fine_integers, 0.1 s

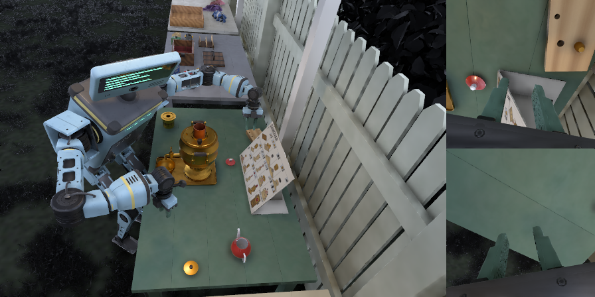R 469 -202 152, 0 0 -100, 97 -22 0, 34. L 518 542 153, 14 -23 -96, 85 53 -1, 33. Base. Camera 942 -732 1155, -31 68 -67, 87 49 9
46935,-20223,15239,24553,19544,-30,3403,51829,54211,15268,14067,25336,-2053,3290,0,0,0

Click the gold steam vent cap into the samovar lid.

46944,-20230,15222,24555,19546,-39,3403,54462,58362,12543,9054,26962,-1369,3290,2,13,4
